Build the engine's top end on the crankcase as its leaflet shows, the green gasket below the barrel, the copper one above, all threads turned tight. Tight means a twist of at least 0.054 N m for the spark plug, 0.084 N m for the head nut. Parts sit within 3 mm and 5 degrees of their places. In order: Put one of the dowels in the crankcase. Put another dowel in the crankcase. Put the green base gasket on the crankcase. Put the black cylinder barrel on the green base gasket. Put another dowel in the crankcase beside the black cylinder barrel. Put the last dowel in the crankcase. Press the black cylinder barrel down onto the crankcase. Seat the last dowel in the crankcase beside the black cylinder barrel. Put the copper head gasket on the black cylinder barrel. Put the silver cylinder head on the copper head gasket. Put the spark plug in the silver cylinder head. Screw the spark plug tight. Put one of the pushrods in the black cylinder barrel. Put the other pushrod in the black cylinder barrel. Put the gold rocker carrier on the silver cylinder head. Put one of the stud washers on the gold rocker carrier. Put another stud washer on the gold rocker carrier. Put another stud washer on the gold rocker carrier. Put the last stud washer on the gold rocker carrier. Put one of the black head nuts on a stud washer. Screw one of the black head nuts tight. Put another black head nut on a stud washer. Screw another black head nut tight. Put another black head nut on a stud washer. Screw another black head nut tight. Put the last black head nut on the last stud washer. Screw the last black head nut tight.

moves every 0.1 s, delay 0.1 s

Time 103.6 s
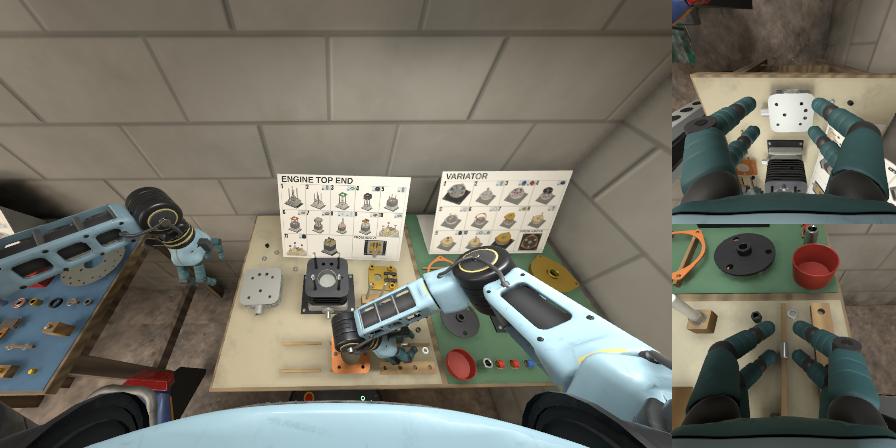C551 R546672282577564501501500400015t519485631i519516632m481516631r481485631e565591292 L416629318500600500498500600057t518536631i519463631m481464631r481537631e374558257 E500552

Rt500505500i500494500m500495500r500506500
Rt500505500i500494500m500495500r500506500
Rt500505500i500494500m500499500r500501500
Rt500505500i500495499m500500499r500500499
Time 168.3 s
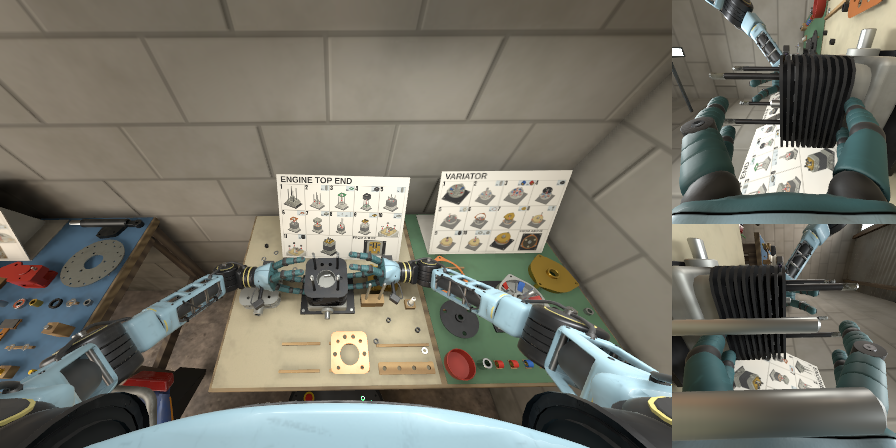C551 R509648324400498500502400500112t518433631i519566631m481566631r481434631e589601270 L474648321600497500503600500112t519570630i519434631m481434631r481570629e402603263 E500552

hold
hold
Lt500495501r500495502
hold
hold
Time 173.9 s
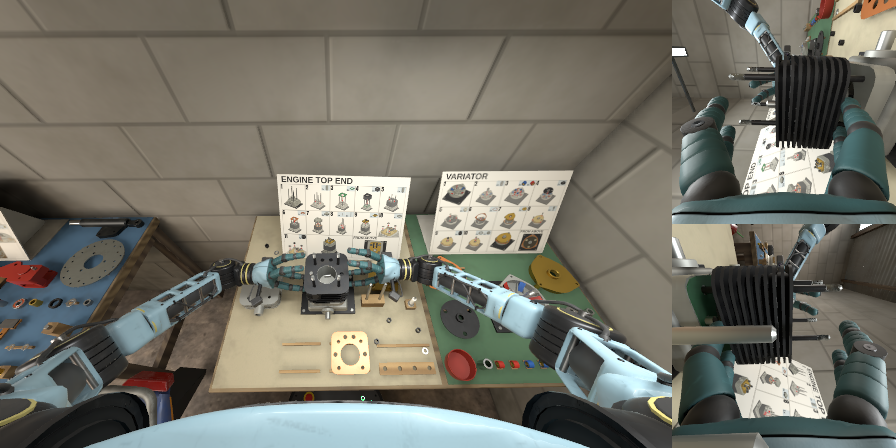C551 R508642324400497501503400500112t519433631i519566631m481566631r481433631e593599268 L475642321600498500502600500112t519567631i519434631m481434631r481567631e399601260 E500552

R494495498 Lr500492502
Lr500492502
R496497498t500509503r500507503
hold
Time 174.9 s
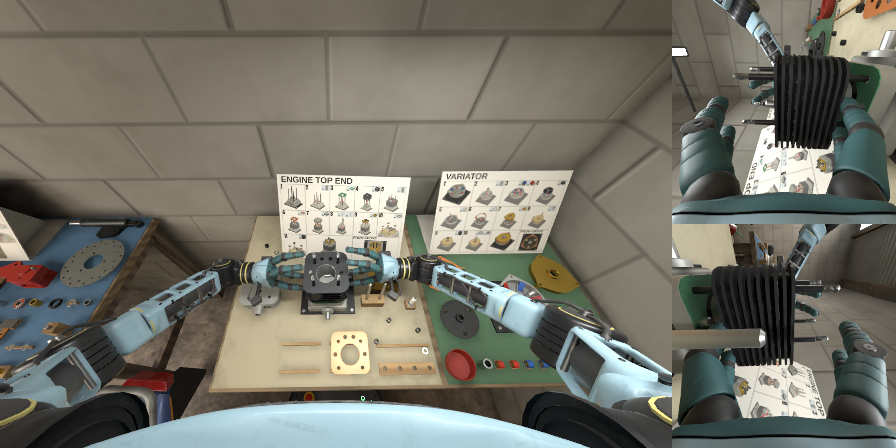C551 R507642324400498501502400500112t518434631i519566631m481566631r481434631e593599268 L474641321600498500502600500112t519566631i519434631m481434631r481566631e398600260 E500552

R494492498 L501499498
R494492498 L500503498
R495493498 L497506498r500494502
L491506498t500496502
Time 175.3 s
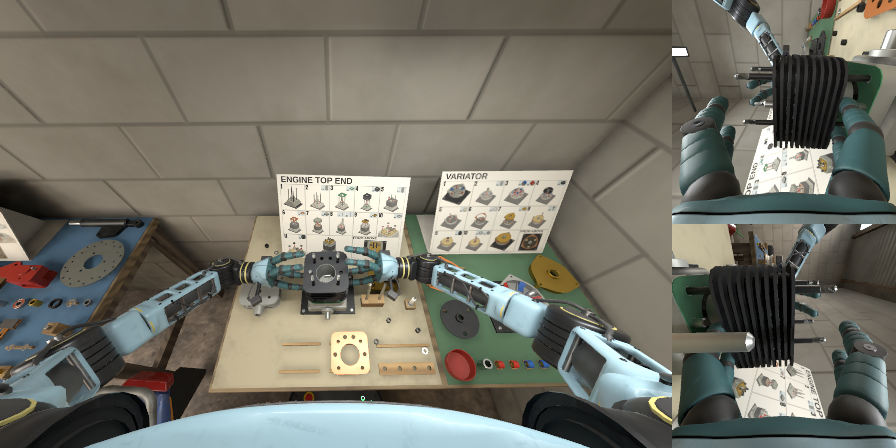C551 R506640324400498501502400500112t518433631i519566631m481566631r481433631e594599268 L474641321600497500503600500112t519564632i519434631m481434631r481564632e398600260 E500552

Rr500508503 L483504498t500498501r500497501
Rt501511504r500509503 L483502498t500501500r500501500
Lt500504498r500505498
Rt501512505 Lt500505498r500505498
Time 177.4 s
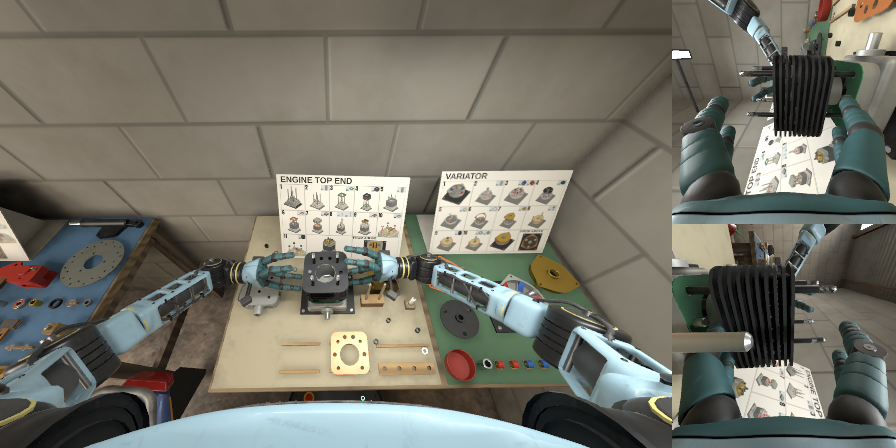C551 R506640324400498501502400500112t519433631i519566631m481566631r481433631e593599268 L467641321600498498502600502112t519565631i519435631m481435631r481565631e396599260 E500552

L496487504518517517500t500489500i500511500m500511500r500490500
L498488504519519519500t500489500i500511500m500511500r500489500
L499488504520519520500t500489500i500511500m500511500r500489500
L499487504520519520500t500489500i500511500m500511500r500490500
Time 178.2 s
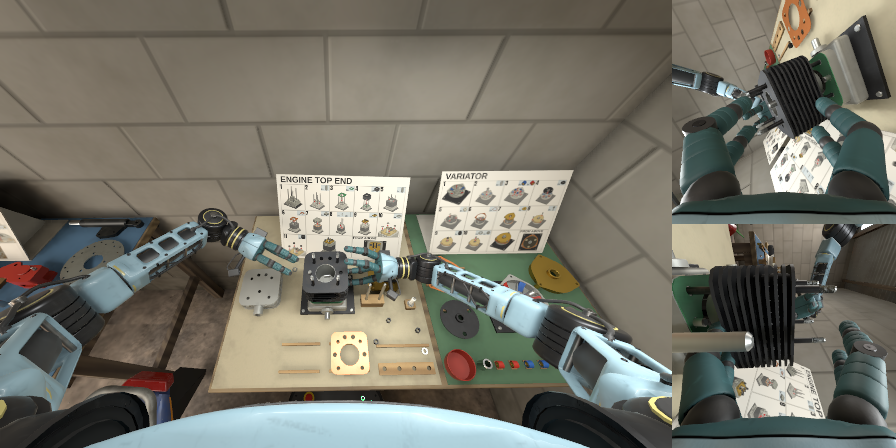C551 R506640324400498501502400500112t519434631i519566631m481566631r481434631e593599268 L465635323584544469472584546065t519541631i519460631m481458631r481541632e392586272 E500552

Rr500513504 L500488503520520520500i500501500m500501500r500500499
Rt500516504 L500487503521520520500t500495499i500506499m500506499r500494499
L500488503521519520500t500499500i500501500m500501500r500499500
L500488502520519520500r500499500
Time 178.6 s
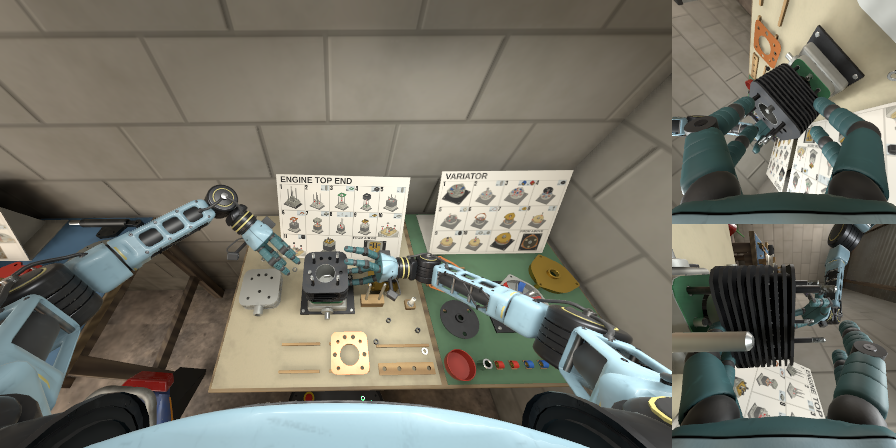C551 R506640324400498501502400500112t519434631i519566631m481566631r481434631e593599268 L466631325564569466468564570060t519538631i519462631m481461631r481539631e392580278 E500552

L500488502520519520500t500502500i500498500
L501488502520519520500
L501488502520519520500
L500488502520520520500
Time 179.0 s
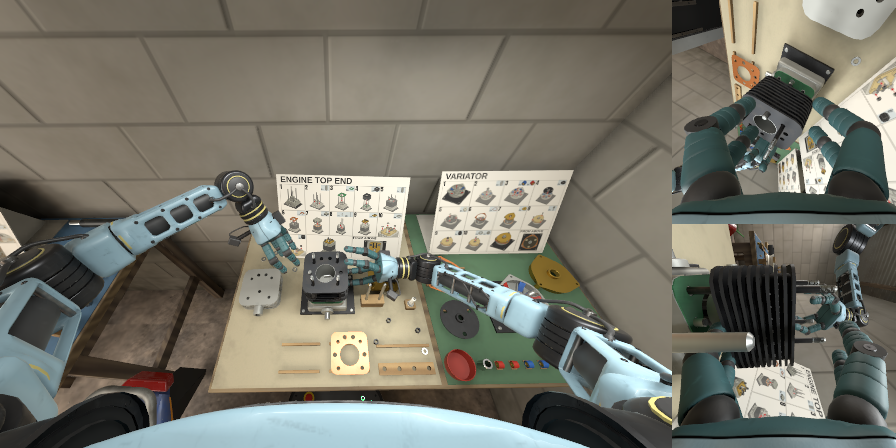C551 R506640324400498501502400500112t518434631i519566631m481566631r481434631e593599268 L465628326539588473473539588059t519538631i519462631m481462631r481538631e394575282 E500552

L500488501520520520500
Rr500512503 L505489501519519519500
Rt500515505 L520491500517516517500
L537493500513512513500
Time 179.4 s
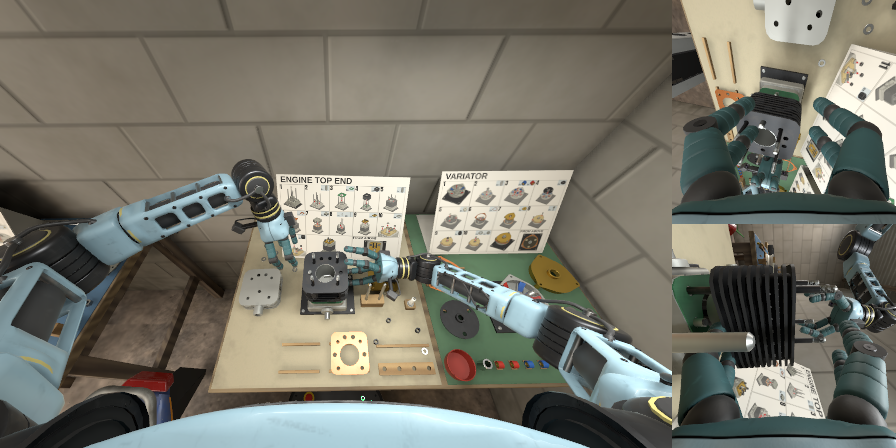C551 R506640324400498501502400500112t518434631i519566631m481566631r481434631e593599268 L466625328513599489489513599060t519538631i519462631m481462631r481538631e397570287 E500552

L553495499508507508500
L559499499
L551506498502501501500
Rt501515505r500512504 L537514498
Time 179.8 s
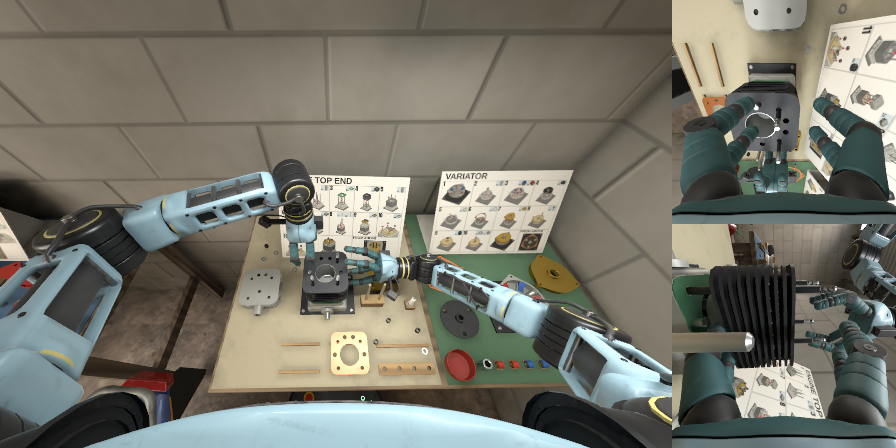C551 R506640324400498501502400500112t518434631i519566631m481566631r481434631e593599268 L480624329500600499499501600060t519538631i519462631m481462631r481538631e411570296 E500552

L520519497
L508520497
L501514497
hold
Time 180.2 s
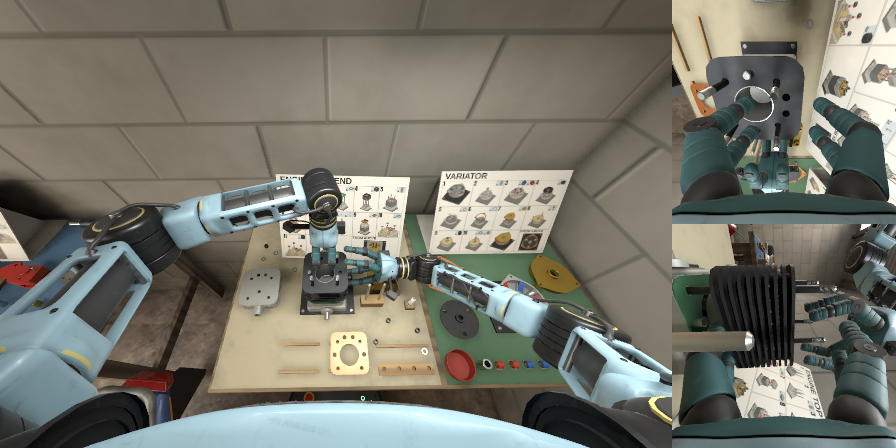C551 R505640324400498500502400500112t519433631i519566631m481566631r481434631e593599268 L490629329499600499499501600060t519538631i519462631m481462631r481538631e420572298 E500552

Rt500516504
hold
hold
L497507498501500499500
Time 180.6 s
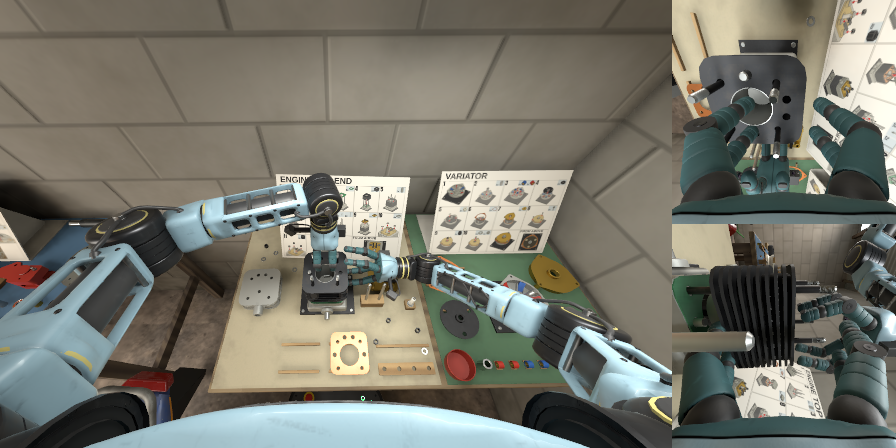C551 R505640324400498500502400500112t519434631i519566631m481566631r481434631e593599268 L490631329500600500499500600060t519538631i519462631m481462631r481538631e420573298 E500552

L497514497
L497519497501501499500
L497519497
L498514498
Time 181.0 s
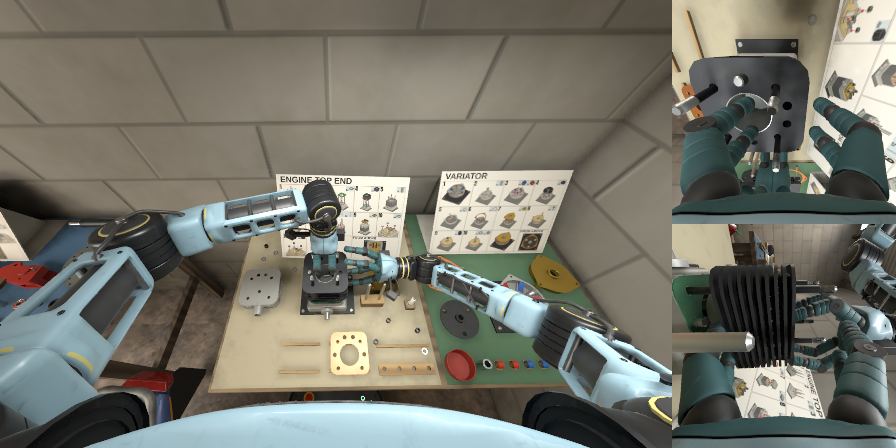C551 R505640324400498501502400500112t519434631i519566631m481566631r481434631e593599268 L490636329500600500499500600060t519538631i519462631m481462631r481538631e420575297 E500552

hold
hold
Rt500515505 L498500498t500494500i500506500m500506500r500494500
Lt500488500i500512500m500512500r500488500
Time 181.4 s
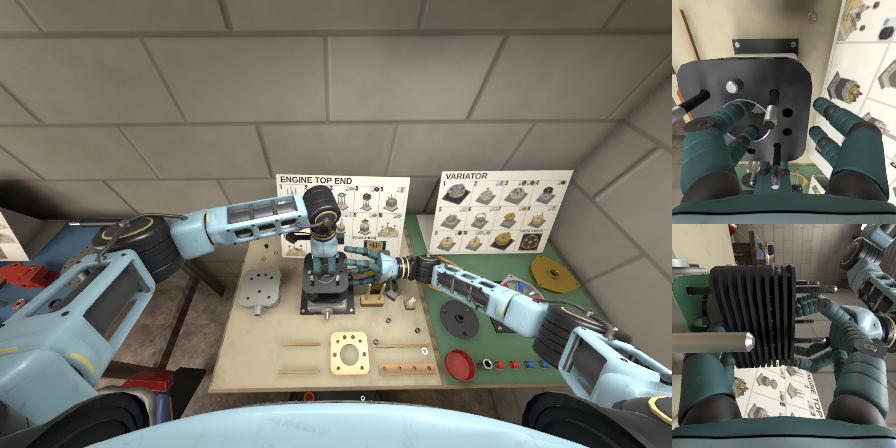C551 R506640324400498501502400500112t519434631i519566631m481566631r481434631e593599268 L490638329501600500500500600060t519538631i519462631m481462631r481538631e420576297 E500552

Lt500488500i500512500r500488500
Li500512500m500512500r500492500
Rt500516505 Lt500494499i500509498m500509498r500491498
Lt500482494i500529491m500529491r500472491
Rr500512505 Lt500470488i500544479m500545479r500456479
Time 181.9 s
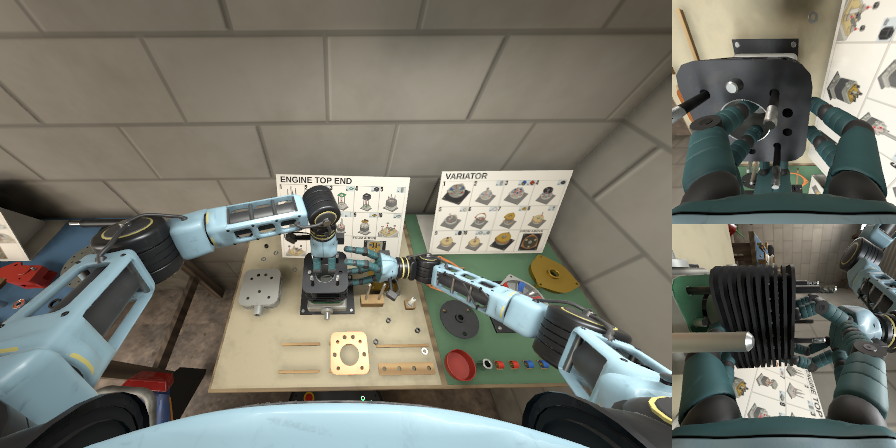C551 R505640324400498500502400500112t519434631i519566631m481566631r481434631e593599268 L490638329501600501500499600048t519531631i519467632m481467632r481532632e420576297 E500552

Lt500467486i500548475m500548475r500452475
Lt500467486i500547475m500548474r500452474
Rr500512504 Lm500547475r500453475
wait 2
R496494498t500516504 L499497497499499500500
R497495498r500512503 L499496498497499500500
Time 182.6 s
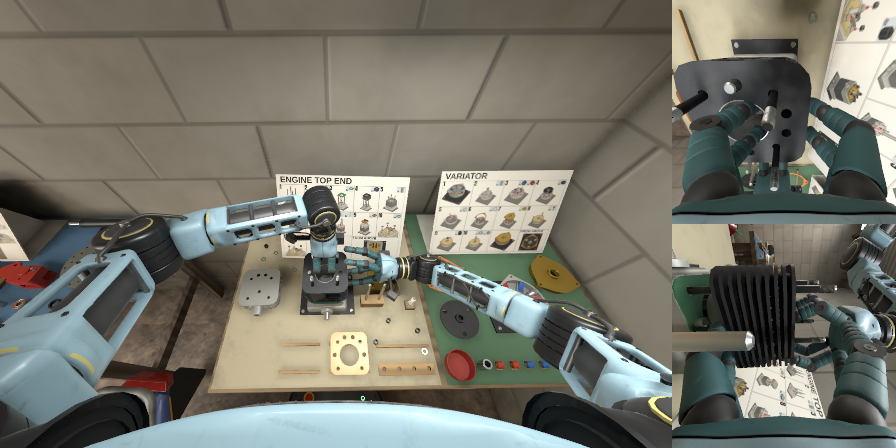C551 R505640323400498501502400500112t519434631i519566631m481566631r481434632e593598268 L490639329501600501500499600043t519529630i519470631m481470631r481530631e419576297 E500552

R498496498 L499495498496499500500
R499498498 L499494499
R500499499t500513504 L499493499
R500499499t500511503 L499492498498500500500
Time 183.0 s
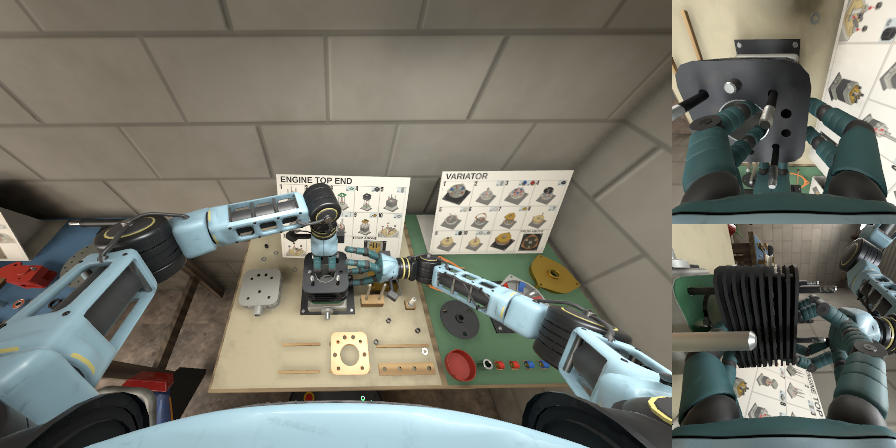C551 R506641323400498500502400500112t519437632i519566631m481566631r481437632e593599268 L490638329500600498499502600043t518529630i519470631m481470631r481529631e421576297 E500552

R500499499t500509503r500507502 L499492498
R499499498t500507502r500504501 L499492498
Rt500504501r500502500
R499499498t500502501r500499500 L499494498
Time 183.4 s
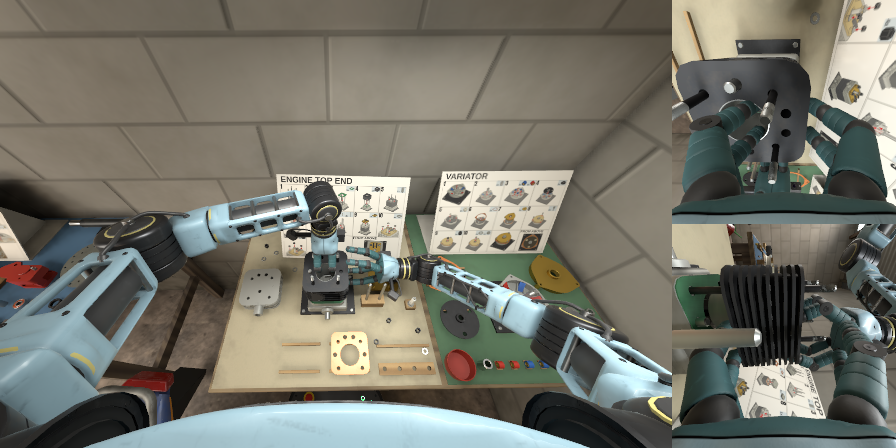C551 R507641324400497500503400500108t519442634i519566631m481566631r481441633e593599268 L490637329500600497500503600043t518528630i519469631m481470631r481529631e421576297 E500552

Rt499500500r500498499
Rt500498500r500496499
Rt500497499r500494498
Rt500496499
R502499498t500496498r500496499 L499493498
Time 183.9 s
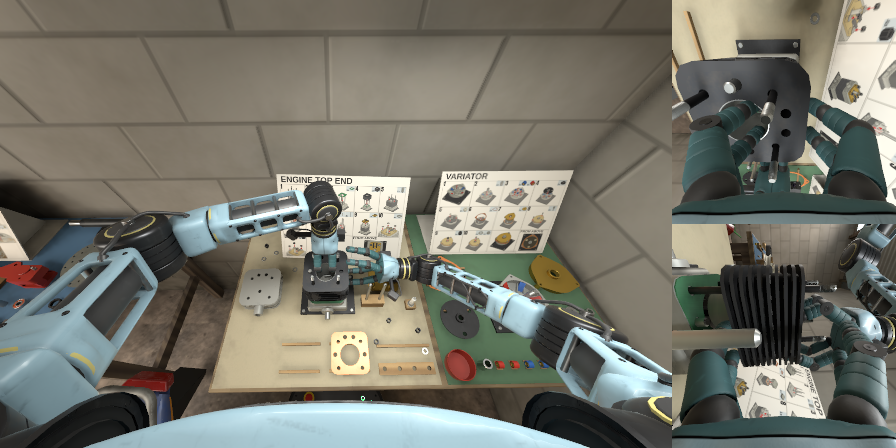C551 R507641324400496500504400500110t519439633i519566631m481566631r481437632e593599268 L491637329500600497499503600043t518528630i519469631m481470631r481529631e421576297 E500552

R508499498t500496498 L499489498
R514499498t500496498 L499485498499499501500
R518499498 L499483498
R517498498 L499480498
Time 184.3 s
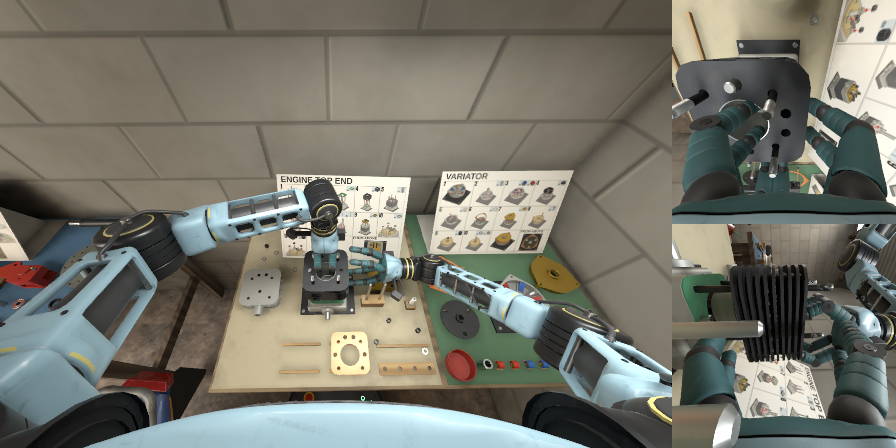C551 R510641324400496501504400500112t519435631i519566631m481566631r481434631e594599268 L491635329500600498499502600043t518528630i519469631m481470631r481529631e421575298 E500552

R513497498 L499469498
R508497498 L499462498498500500500
L499457498
L499455498
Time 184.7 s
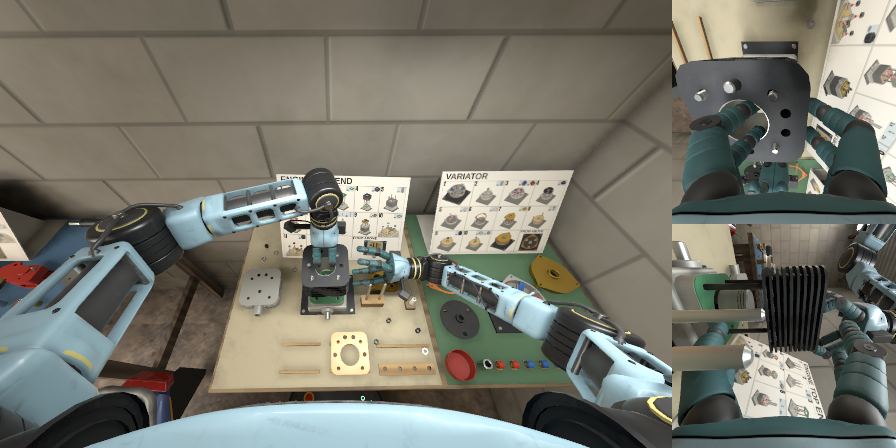C551 R514640324400496501504400500112t519434631i519566631m481566631r481434631e596598267 L491627329500600498499502600043t518528630i519469631m481470631r481529631e421572298 E500552

L499455498
L499456498
L499458498
L499460499
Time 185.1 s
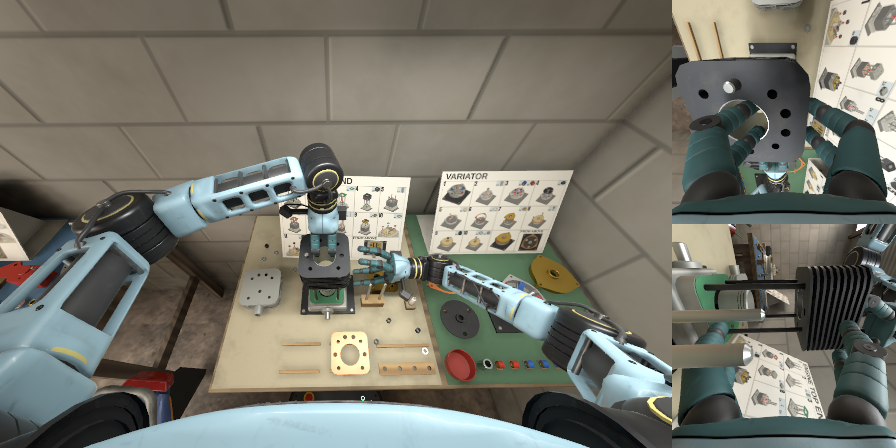C551 R514640324400496500504400500112t519434631i519566631m481566631r481434631e596597267 L491614329500600498499502600043t519528630i519469631m481470631r481529631e421567300 E500552

L498462499
L489468498
L474477498
L459485498
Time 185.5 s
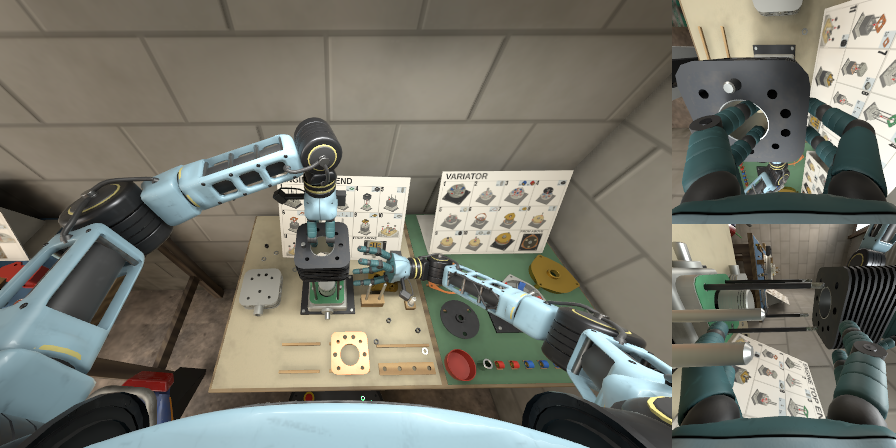C551 R514640324400496500504400500112t519434631i519566631m481566631r481434631e596597267 L489604329500600498499502600043t519528630i519469631m481470631r481529631e420562301 E500552

L448491498
R498499498 L444493498
L444495497
L450495497
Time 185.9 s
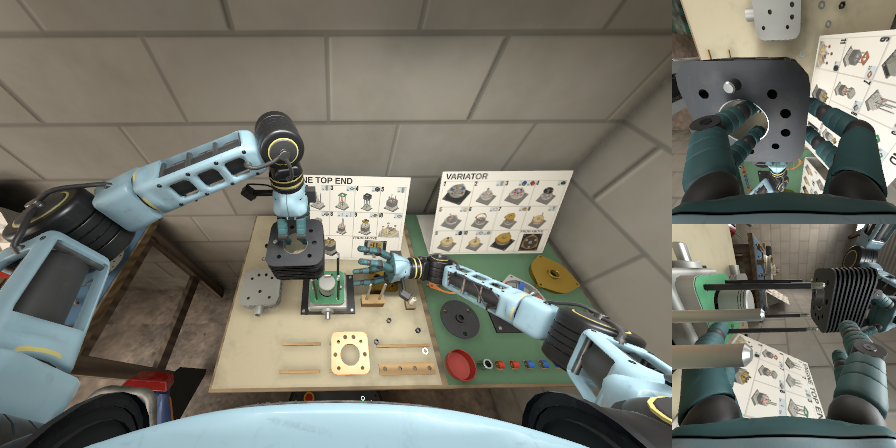C551 R514640324400496500504400500112t519434631i519566631m481566631r481434631e597597267 L473602329500600498499502600043t519528630i519469631m481470631r481529630e408562296 E500552

L460495497
L473495498
L485495498
hold
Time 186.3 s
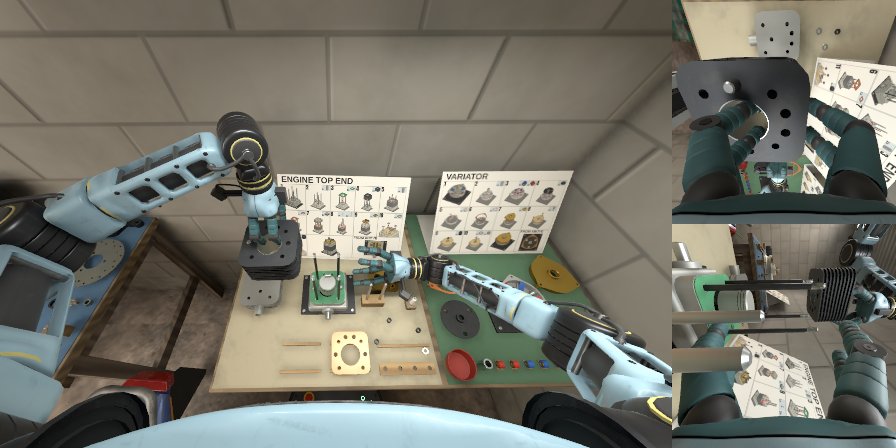C551 R514640324400496500504400500112t519434631i519566631m481566631r481434631e597598267 L461603329500600498499502600043t519528630i519469631m481470631r481529630e398561290 E500552

hold
hold
hold
L500495498497500500500
hold
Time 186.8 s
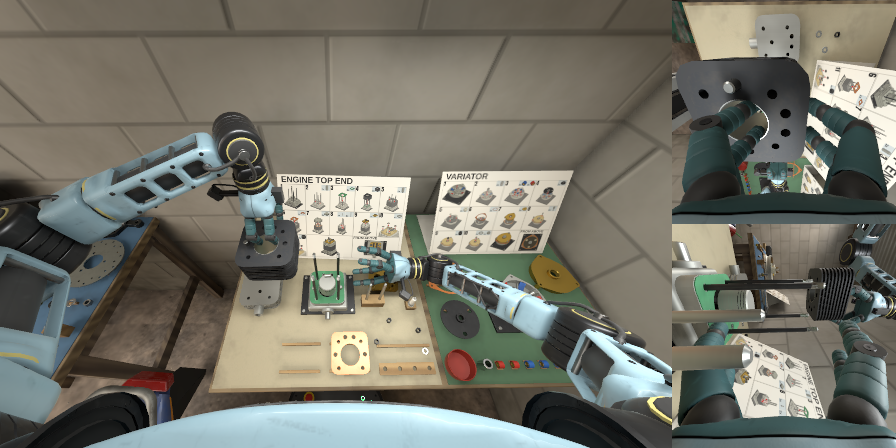C551 R514640324400496501504400500112t519434631i519566631m481566631r481434631e596598267 L459603329500600498499502600043t519528630i519469631m481470631r481529630e397561289 E500552

R501498497
hold
hold
R501499498
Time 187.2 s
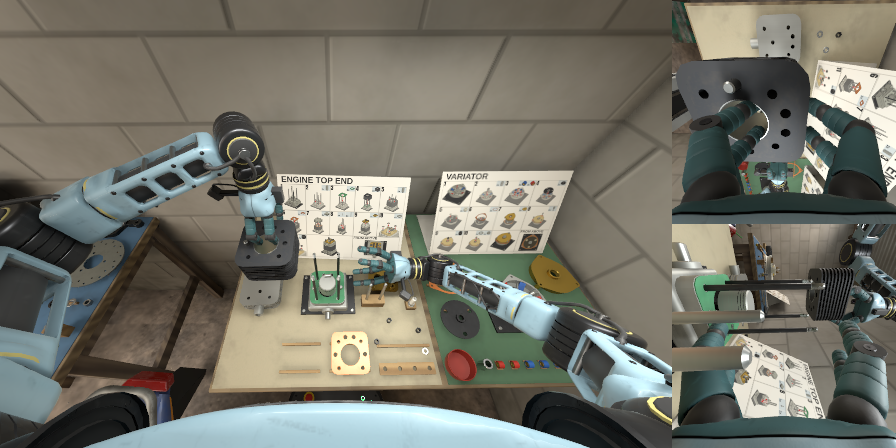C551 R515640324400497501503400500112t519434631i519566631m481566631r481434631e597597267 L459603329500600497499503600043t519528630i519469631m481470631r481529630e397561289 E500552

hold
L501494498498500500500
R500497498t500506500i500494500m500494500r500506500
R501488498t500513500i500488500m500488500r500512500
R503478498m500488500
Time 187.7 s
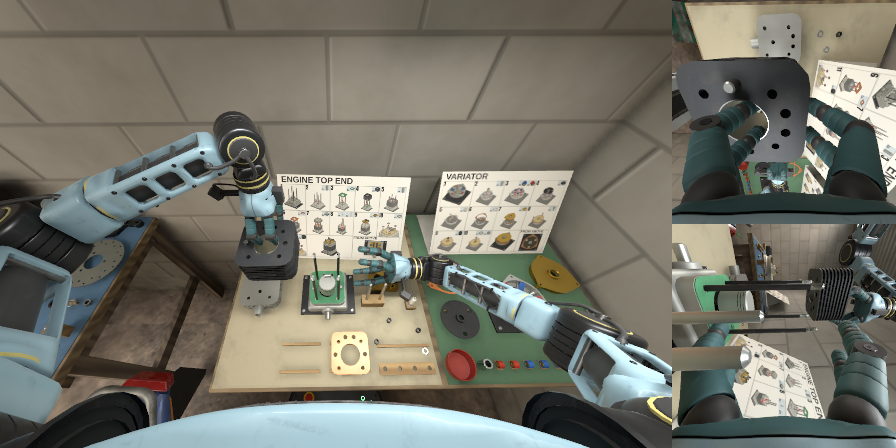C551 R515640323400496501504400500110t519437631i519563631m481563631r481437632e597597267 L460603329500600496499504600043t519528630i519469631m481470631r481529630e397561289 E500552

R504469498t500512500i500489500m500489500r500510499
R505466498t500512500i500489500m500489500r500510499
R504464498498499499500t500512500i500489500m500489500r500510500 L500495498
R503465498494499499500t500512500i500489500m500489500r500511500
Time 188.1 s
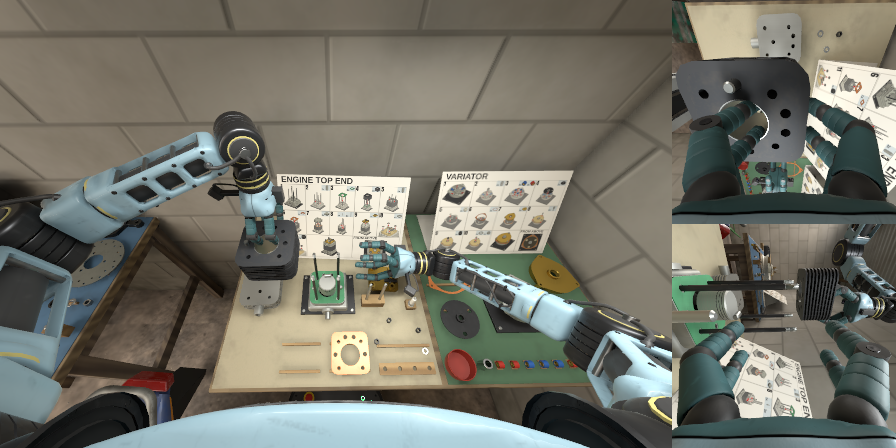C551 R516631324400497501503400500081t519453631i519550632m481549631r481450631e602594265 L460603329500600496499504600043t519528630i519469631m481470631r481529630e397561289 E500552

R501472499489499497500t500512500i500489500m500489500r500512500
R499482499485500497500t500512500i500489500m500489500r500511500
R497489499482500496500t500512500i500489500m500489500r500511500
R496493498481500495500t500512500i500488500m500488500r500512500
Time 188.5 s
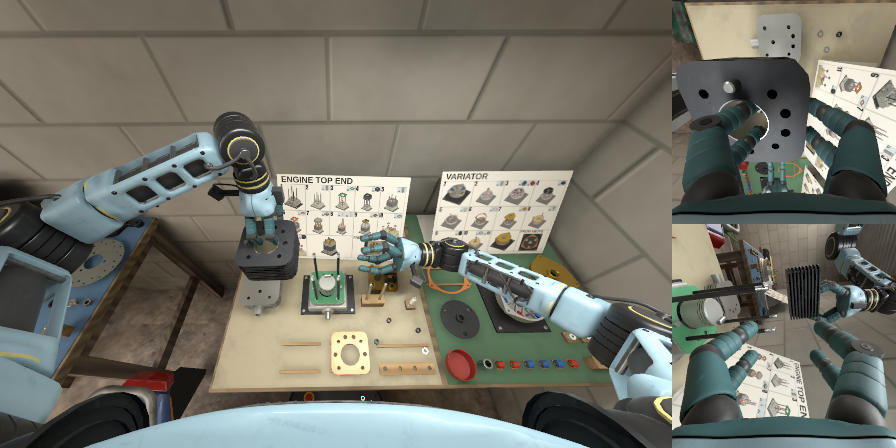C551 R516622324400500500500401513054t519467631i519537632m481537631r481462631e607588265 L459603329500600496499504600043t519528630i519469631m481470631r481529630e397561289 E500552

R496494498480500495500t500512500i500488500m500488500r500512500
R496495498480500495500t500511500i500488500m500488500r500512500
R496495498480500495500t500505500i500487500m500488500r500513500
R496495499481500495500t500504500i500494500m500494500r500506500
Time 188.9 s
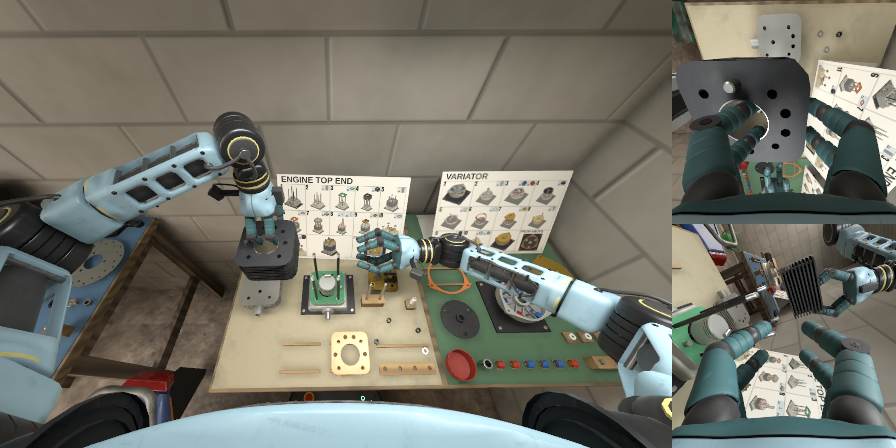C551 R514621324400506500494407535027t519481631i519524632m481524631r481475631e608584266 L459603329500600496499504600043t519528630i519469631m481470631r481529630e397561289 E500552

R496495499481500495500i500494500m500494500r500506500
R496495499480500495500t500504499i500495498m500495498r500504498
R496495498480499494500t500508497i500488496m500488496r500512496
R496495498480499494500t500499500i500499500m500499500r500502500
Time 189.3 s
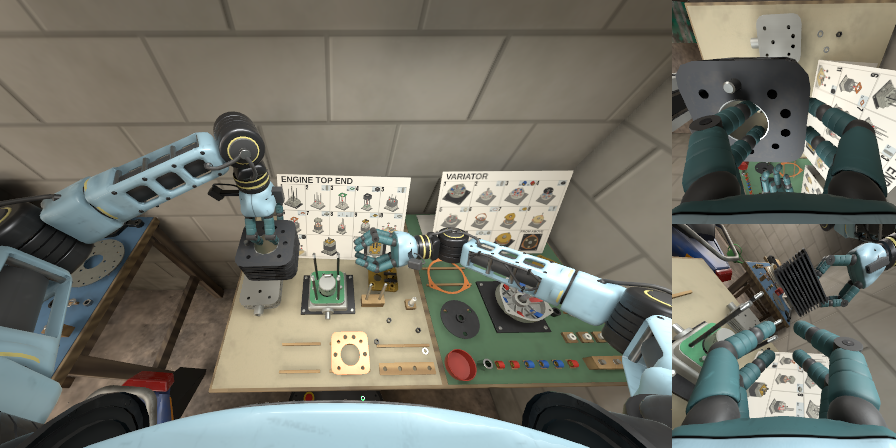C551 R513620324401512498489418556016t519484631i519517631m481517631r481483631e609581268 L459603329500600496499504600043t519528630i519469631m481470631r481529630e397561289 E500552

R496495499480500494500t500498501
R495495499480500495500r500496502
R495495499481500495500
R495495498481500495500i500501500
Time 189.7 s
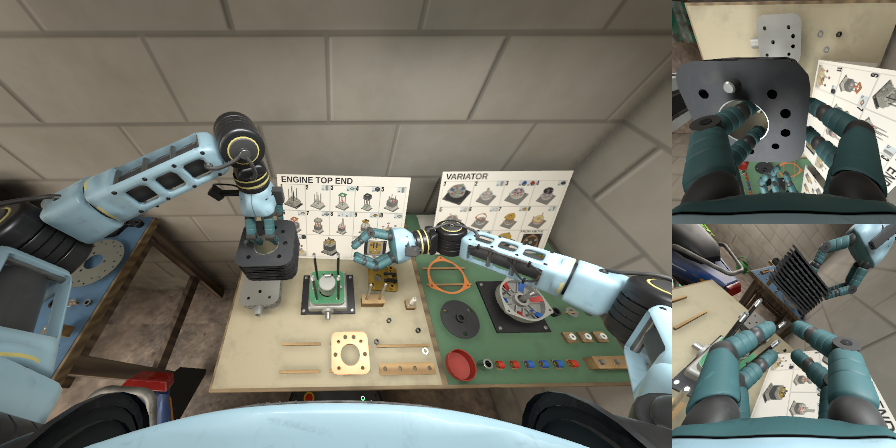C551 R511619324402517494484434573016t519484631i519516631m481516631r481484631e609578271 L459603329500600496499504600043t519528630i519469631m481470631r481529630e397561289 E500552

R496495499481500495500
R496495499480500494500
R496495499480500494500
R496495499480500494500
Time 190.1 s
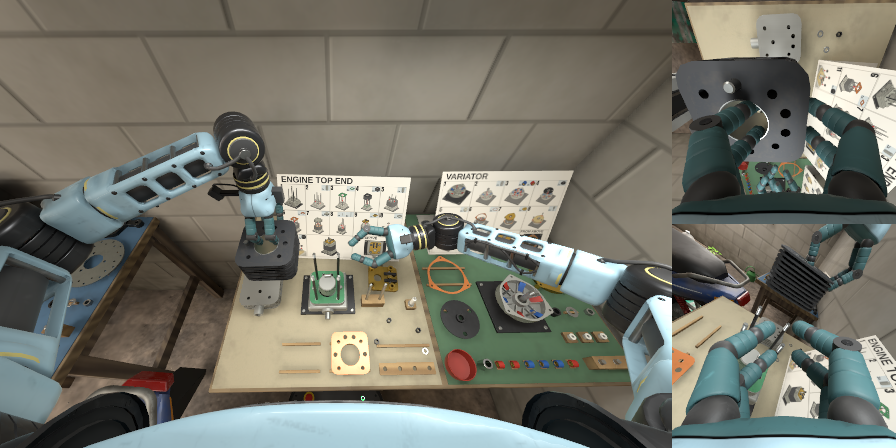C551 R510617324403521489480453586017t519484631i519516631m481516631r481484631e608576274 L459603329500600496499504600043t519528630i519469631m481470631r481529630e397561289 E500552

R496495498480500495500
R496495498480500495500
R496495499480500495500
R496495499481500495500
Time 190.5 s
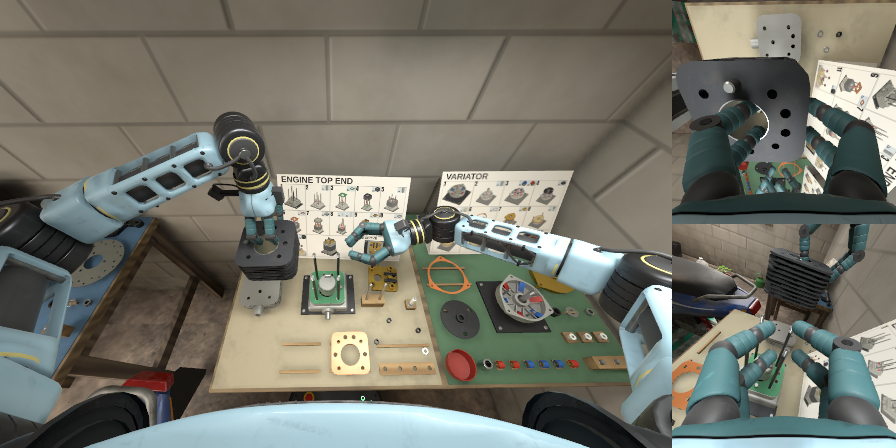C551 R508616324404524484478475594017t519484631i519516631m481516631r481484631e607573278 L459603329500600496499504600043t519528630i519469631m481470631r481529630e397561289 E500552

R495495499481499495500
R495496499481500495500
R489496499482500495500
R483497498485500495500e485495517
